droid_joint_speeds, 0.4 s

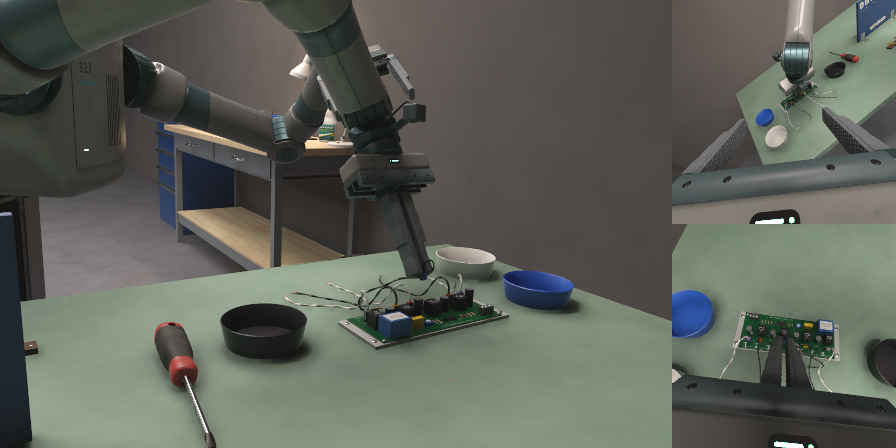R joints 112 22 -127 104 -103 84 -43, 668 -236 62, 32 -49 -81, -83 -55 0, 7. L joints 61 40 -31 116 -87 72 -28, 604 87 278, 29 -84 -47, -94 -15 -31, 128. Torso joints 643. Camera 579 -981 286, -3 97 -22, 100 4 4

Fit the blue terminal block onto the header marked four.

[-0.02, 0.01, 0.02, -0.01, -0.01, 0.03, -0.01, 1.00, 0.00, 0.00, 0.00, 0.00, 0.00, 0.00, 0.00, 0.00, -0.001]
